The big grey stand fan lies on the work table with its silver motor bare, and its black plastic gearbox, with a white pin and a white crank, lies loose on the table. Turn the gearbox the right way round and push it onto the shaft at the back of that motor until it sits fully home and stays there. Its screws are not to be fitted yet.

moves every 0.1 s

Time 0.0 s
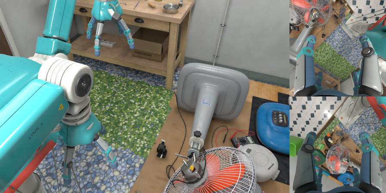C542 R468618330501600500537500593126t500427623i572500623m500572623r428500623e431577263 L474591411500600501462501408126t500573623i573500623m500427623r427500623e434557464

R498501499 L499500498
R498503498e508505516 L499501499
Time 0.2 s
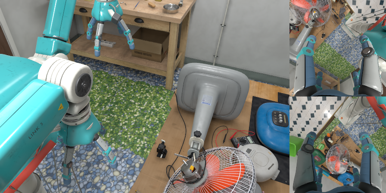C542 R468618330501600500537500593126t500427623i572500623m500572623r428500623e431577263 L474591411500600501462501408126t500573623i573500623m500427623r427500623e434557464

R498508498e512518515 L499507499e505518513
R498515499e515531515 L499515498e505526513
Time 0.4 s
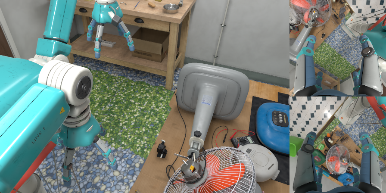C542 R468620330501600500537500593126t500427623i572500623m500572623r428500623e432581263 L473593411500600501462501408126t500573623i573500623m500427623r427500623e434559464

R499522499e515536516 L499521498e506531513
R499528499e514538516 L499526499e506534515
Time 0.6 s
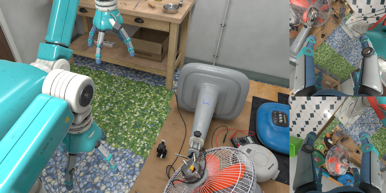C542 R468625330500600500537500593126t500427623i572500623m500572623r428500623e434589263 L474599411500600501462501408126t500573623i573500623m500427623r427500623e434563464

R499526499e512534516 L499525499e506533515
R498522499e510529516 L499521499e506532513
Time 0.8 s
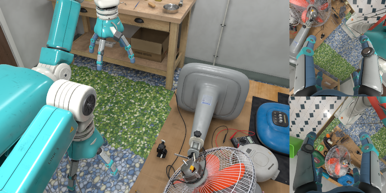C542 R468631330500600500537500593126t500427623i572500623m500572623r428500623e436597263 L474604411500600501462501408126t500573623i573500623m500427623r427500623e434568465

R498520498e509526516 L499519498e505531512
R498522498e509526516 L499520498e505531512
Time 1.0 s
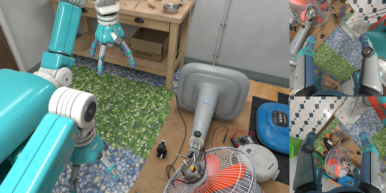C542 R468635330500600500537500593126t500427623i572500623m500572623r428500623e437604263 L474608411500600501462501408126t500573623i573500623m500427623r427500623e435573465

R499521499e508525516 L499519498e505531512
R499520499e508524517 L499519499e506532512
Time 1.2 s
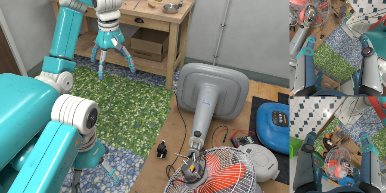C542 R468640330500600500537500593126t500427623i572500623m500572623r428500623e437610264 L474613411500600501462501408126t500573623i573500623m500427623r427500623e435577465

R498521499e508526516 L498520499e506533513
R498521499e509527516 L498520499e505532513
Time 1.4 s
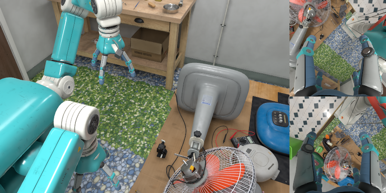C542 R468644330500600500538500593126t500427623i572500623m500572623r428500623e438616264 L474617411500600501462501408126t500573623i573500623m500427623r427500623e435582465

R498517499e508524517 L499516499e505530511
R498510499e507517518 L499509499e504525510
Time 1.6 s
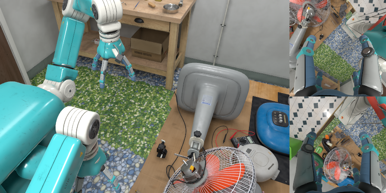C542 R468648330500600500537500593126t500427623i572500623m500572623r428500623e439622265 L474621411500600501462501408126t500573623i573500623m500427623r427500623e435587465

Re506507517
hold
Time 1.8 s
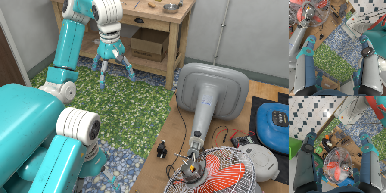C542 R468648330500600500537500593126t500427623i572500623m500572623r428500623e440625265 L474621411500600501462501408126t500573623i573500623m500427623r427500623e435589465

hold
hold
hold
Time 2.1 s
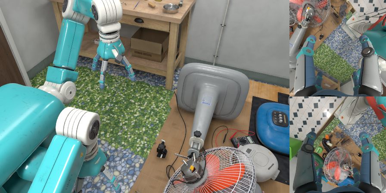C542 R468648330500600500537500593126t500427623i572500623m500572623r428500623e440624265 L474621411500600501462501408126t500573623i573500623m500427623r427500623e435588465

hold
L501500500499500500500
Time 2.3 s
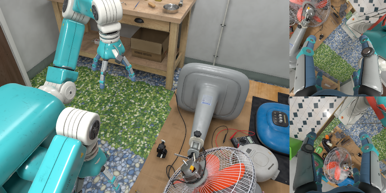C542 R468648330500600500537500593126t500427623i572500623m500572623r428500623e440625265 L474621411500600501462501408126t500573623i573500623m500427623r427500623e435588465

L506501503498499500500
L512502506496497499500
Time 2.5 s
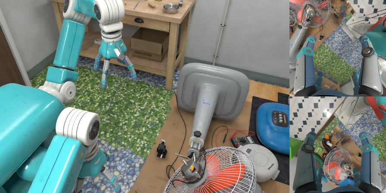C542 R468648330500600500537500593126t500427623i572500623m500572623r428500623e440625265 L476621412500600499463499407126t500573623i573500623m500427623r427500623e436589466

L517503509494496499500e507518521
L521505512492496500500e507520522
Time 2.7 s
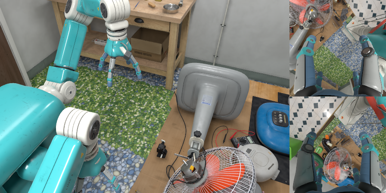C542 R468648330500600500537500593126t500427623i572500623m500572623r428500623e440624265 L480622415501600493466494406126t500573623i573500623m500427623r427500623e436591468

L526508516491496499500e509524524
L531512520491495499500e511528525
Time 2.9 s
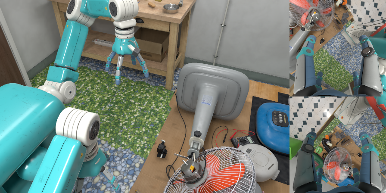C542 R468648330500600500537500593126t500427623i572500623m500572623r428500623e440625265 L486624418501599486469487406126t500573623i573500623m500427623r427500623e437594471

L535516523490494499500e513531526
L538521526490493499500e515534526
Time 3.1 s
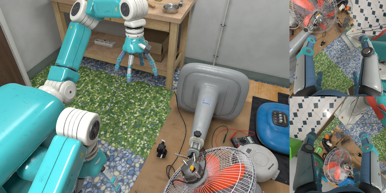C542 R468648330500600500537500593126t500427623i572500623m500572623r428500623e440625265 L494627424502598478473480406126t500573623i573500623m500427623r427500623e439598475

L540527528490492499500e516536525
L543534530490492500500e517538522
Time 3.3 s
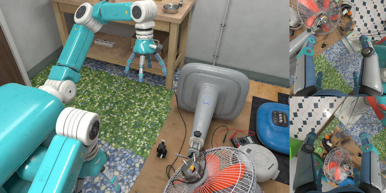C542 R468648330500600500537500593126t500427623i572500623m500572623r428500623e440624265 L503634430504596471479472406126t500573623i573500623m500427623r427500623e442603479

L544543531491493500500e519540520
L542552531493493501500e521546519
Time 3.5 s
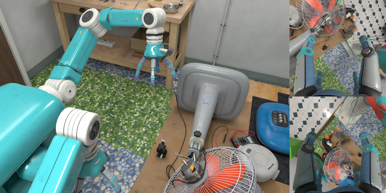C542 R468648330500600500537500593126t500427623i572500623m500572623r428500623e440624265 L513644437505593465484466407126t500573623i573500623m500427623r427500623e445611482

L538561529496494502500e522547513
L535569526498495502500e521541508
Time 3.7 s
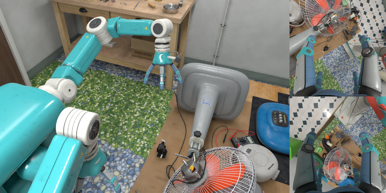C542 R468648330500600500537500593126t500427623i572500623m500572623r428500623e440624265 L519654442505593463488463408126t500573623i573500623m500427623r427500623e450621486

L531576523499496502500e520538504
L525581519501498503500e520539501
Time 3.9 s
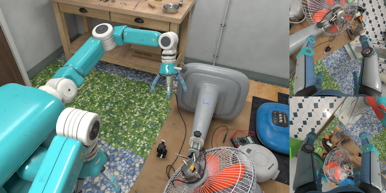C542 R468648330500600500537500593126t500427623i572500623m500572623r428500623e440625265 L528674449504592461491462408126t500573623i573500623m500427623r427500623e454628487

L517585516503500504500e521540498
L512585510505502504500e522540494
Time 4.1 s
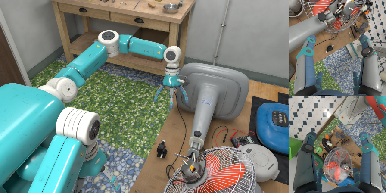C542 R468648330500600500537500593126t500427623i572500623m500572623r428500623e440624265 L531693452500593463492464407126t500573623i573500623m500427623r427500623e459636486

L506585506507504504500e523539490
L500582503508507503500e522538488
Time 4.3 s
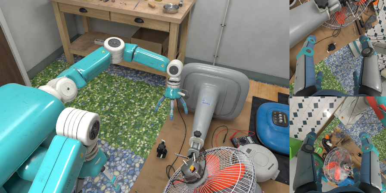C542 R468648330500600500537500593126t500427623i572500623m500572623r428500623e440625265 L533707453497594467491467406126t500573623i573500623m500427623r427500623e463644484

L496577501509509503500e522536485
L493570499510510503500e520532483
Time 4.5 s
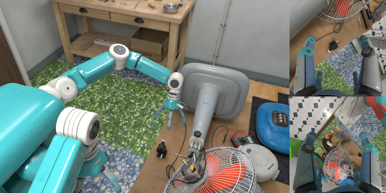C542 R468648330500600500537500593126t500427623i572500623m500572623r428500623e440624265 L532728454492596475483474405126t500573623i573500623m500427623r427500623e467650482

L491563497510512503500e519530481
L490556497510513502500e517528481
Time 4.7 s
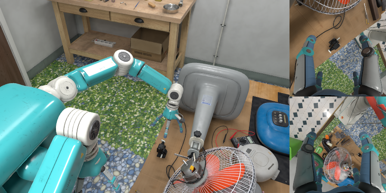C542 R468648330500600500537500593126t500427623i572500623m500572623r428500623e440625265 L530741454487598483475480405126t500573623i573500623m500427623r427500623e472656478

L491549498509513501500e515525481
L491542499508513501500e512522482
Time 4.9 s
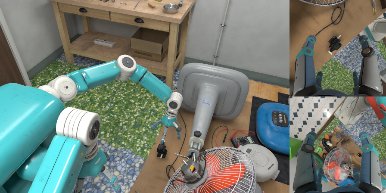C542 R468648330500600500537500593126t500427623i572500623m500572623r428500623e440624265 L529752454485598491466486407126t500573623i573500623m500427623r427500623e475660474

L492535499508512501500e510521483
L494527498507511500500e510517484
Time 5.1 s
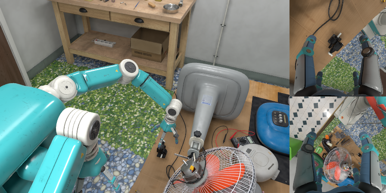C542 R468648330500600500537500593126t500427623i572500623m500572623r428500623e440625265 L528759454484599498458491410126t500573623i573500623m500427623r427500623e477664471

L495521498506510500500e508514486
L496516499505508500500e506513488
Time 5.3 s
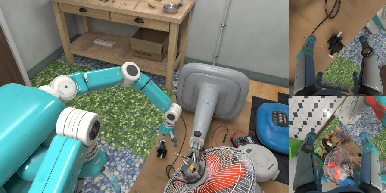C542 R468648330500600500537500593126t500427623i572500623m500572623r428500623e440625265 L527763454484599503451495413126t500573623i573500623m500427623r427500623e479665468

L496512499504506500500e503512491
L497506499502504500500e503509493
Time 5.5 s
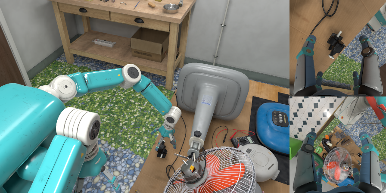C542 R468648330500600500537500593126t500427623i572500623m500572623r428500623e440624265 L527766454484599506448497415126t500573623i573500623m500427623r427500623e480667466

hold
hold
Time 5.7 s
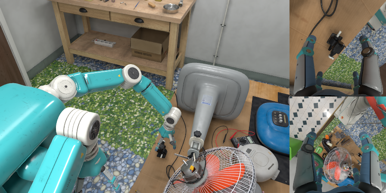C542 R468648330500600500537500593126t500427623i572500623m500572623r428500623e440624265 L527766454484598506447497415126t500573623i573500623m500427623r427500623e480667466

hold
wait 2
L497499499
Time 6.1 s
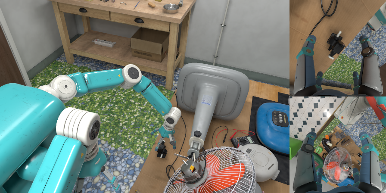C542 R468648330500600500537500593126t500427623i572500623m500572623r428500623e440625265 L527766454484598506447497415126t500573623i573500623m500427623r427500623e480667466

L496499498
hold
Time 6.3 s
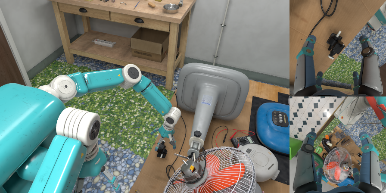C542 R468648330500600500537500593126t500427623i572500623m500572623r428500623e440625265 L526766454484599506447497415126t500573623i573500623m500427623r427500623e480667466

hold
L498499499
hold
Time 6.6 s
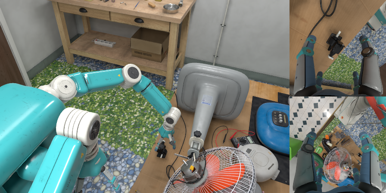C542 R468648330500600500537500593126t500427623i572500623m500572623r428500623e440625265 L526766454484599506447497415126t500573623i573500623m500427623r427500623e480667466

L498503498t500492500i491500500m500509500r509500500
L499511495t500488500i488500500m500512500r512500500
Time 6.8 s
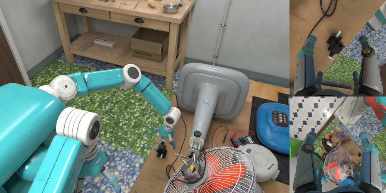C542 R468648330500600500537500593126t500427623i572500623m500572623r428500623e440624265 L526766454484599506447497415126t500571623i570500624m500430624r430500624e480667466

L499518494501500500500t500489500i489500500m500511500r511500500
L499520495t500491499i489500499m500511499r510500499
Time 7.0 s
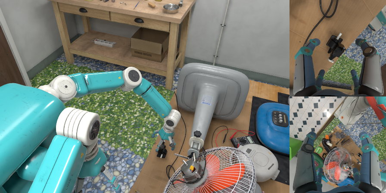C542 R468648330500600500537500593126t500427623i572500623m500572623r428500623e440625265 L526770453484598506447497415110t500562623i561500624m500439624r439500624e481670464

L499519496t500494500i489500500m500511500r511500500
L498518498t500495500i489500500m500511500r511500500
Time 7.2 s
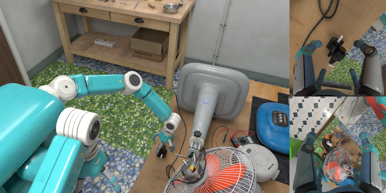C542 R468648330500600500537500593126t500427623i572500623m500572623r428500623e440625265 L527775452484598507447497415098t500557623i555500623m500445623r445500623e481674461

L497516499t500495500i488500500m500512500r512500500
L497515499t500493500i490500500m500510500r510500500
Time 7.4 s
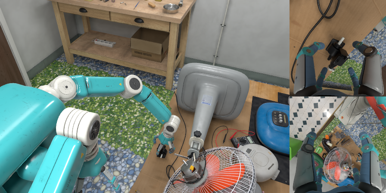C542 R468648330500600500537500593126t500427623i572500623m500572623r428500623e440625265 L527779452484598507448497415089t500554623i548500623m500452623r451500623e481677459

L498510498t500492500i495500500m500505500r505500500
Lt500491500i497500500m500503500r504500500
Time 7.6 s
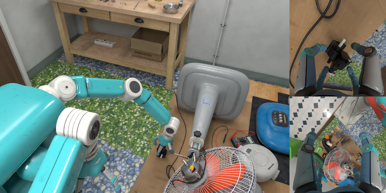C542 R468648330500600500537500593126t500427623i572500623m500572623r428500623e440625265 L527782452484598507447497415079t500549623i544500623m500456623r456500623e481680457

Lt500503500i498500500m500502500r502500500
Lt500494499i484500497m500516497r516500497
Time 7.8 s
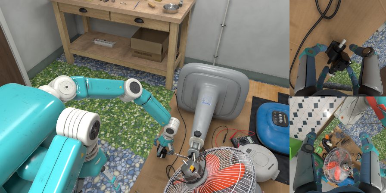C542 R468648330500600500537500593126t500427623i572500623m500572623r428500623e440624265 L527782452484598507447497415076t500546623i543500623m500457623r458500623e481680457

Lt500496500i497500500m500503500r503500500
Li495500500m500505500r505500500
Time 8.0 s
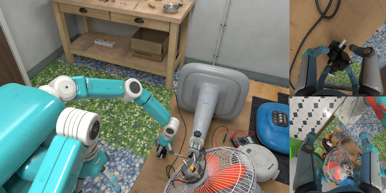C542 R468648330500600500537500593126t500427623i572500623m500572623r428500623e440624265 L527782452484598507447497415065t500543623i535500622m500465622r465500622e481680457

Lt500495500i497500501m500503501r503500501
Lt500495500
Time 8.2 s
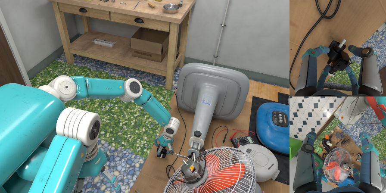C542 R468648330500600500537500593126t500427623i572500623m500572623r428500623e440625265 L527782452484598507447497415063t500541623i535500623m500465623r465500623e481680457

Lt500495500i495500500m500505500r505500500
Lt500495500i501500500m500505500r501500500
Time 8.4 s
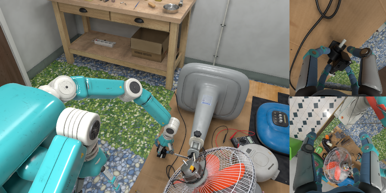C542 R468648330500600500537500593126t500427623i572500623m500572623r428500623e440625265 L527782452484598507447497415057t500538623i533500623m500468623r467500623e481680457

Lt500495500i501500500m500505500r499500500
Lt500495500m500505500r499500500
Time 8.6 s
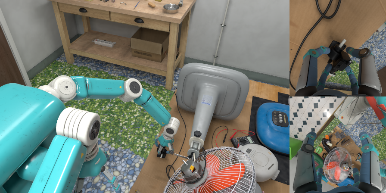C542 R468648330500600500537500593126t500427623i572500623m500572623r428500623e440625265 L527782452484598507447497415052t500535623i534500623m500469623r466500623e481680457

Lt500495500m500505500r501500500
Lt500495500m500506500r501500500
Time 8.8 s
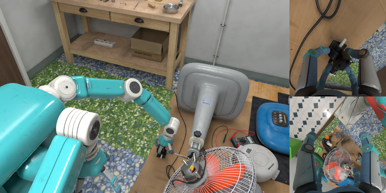C542 R468648330500600500537500593126t500427623i572500623m500572623r428500623e440625265 L527782452484598507447497415047t500532623i534500623m500472623r466500623e481680457

Lt500495500m500506500
Lt500495500m500506500
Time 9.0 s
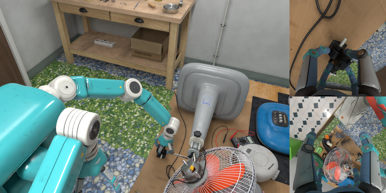C542 R468648330500600500537500593126t500427623i572500623m500572623r428500623e440625265 L527782452484598507447497415041t500529623i534500623m500474624r466500623e481680457

Lt500495500m500507499
Lt500500499m500507499
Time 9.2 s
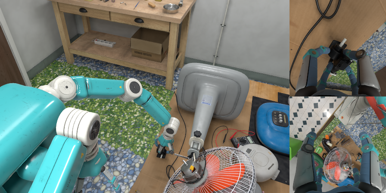C542 R468648330500600500537500593126t500427623i572500623m500572623r428500623e440625265 L527782452484598507447497415039t500527624i534500623m500475624r466500624e481680457

Lt500497499i498500499m500505498r503500499
Lt500483493i477500492m500524488r524500491
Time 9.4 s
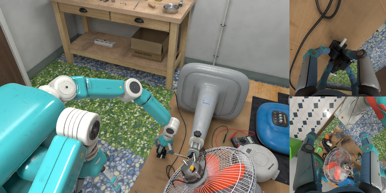C542 R468648330500600500537500593126t500427623i572500623m500572623r428500623e440625265 L527782452484598507447497415038t500528623i534500623m500476624r466500623e481680457

Lt500470484i460500479m500539473r540500478
Lt500465476i455500469m500545460r547500467
